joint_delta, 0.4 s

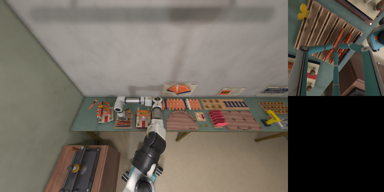R joints 42 66 -49 102 -109 89 89, 452 -344 92, 0 0 -100, -51 86 0, 21, tips 0 -17 200, 15 9 199, -15 8 199. Torso joints 435. Base. Head -59 53. Camera 20 -74 1152, 30 -51 -80, -86 -51 0

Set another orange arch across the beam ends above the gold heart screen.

R493492496492488487499501t500499500i500500500m500500500 B500500500 E501500
